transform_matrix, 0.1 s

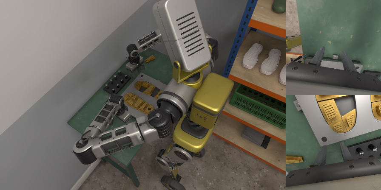R 462 -157 62, 0 0 -100, 14 99 0, 39. L 319 183 92, 0 0 -100, 99 -13 0, 50. Base. Camera -154 539 1169, 36 -43 -83, -83 -55 -8
right matrix: -0.991 0.136 0.002 0.462 0.136 0.991 0.004 -0.157 -0.002 0.004 -1.000 0.062; gripper: 0.039
left matrix: 0.128 0.992 0.004 0.319 0.992 -0.128 0.003 0.183 0.004 0.004 -1.000 0.092; gripper: 0.050
base: 0.000 0.000 0.000

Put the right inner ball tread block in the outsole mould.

right matrix: -1.000 0.014 0.002 0.504 0.014 1.000 0.004 -0.210 -0.002 0.004 -1.000 0.062; gripper: 0.046
left matrix: 0.128 0.992 0.004 0.319 0.992 -0.128 0.003 0.183 0.004 0.003 -1.000 0.092
